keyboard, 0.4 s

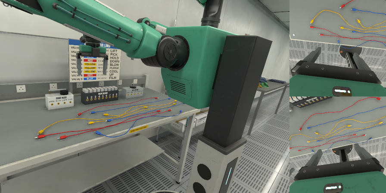R -21 76 1084, 0 100 0, 80 0 60, 110. L -234 143 768, 0 100 0, 80 0 60, 110. Base. Camera 457, 3 29 96, 99 -11 0

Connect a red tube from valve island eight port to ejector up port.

L> s1 B 2 86 3.1
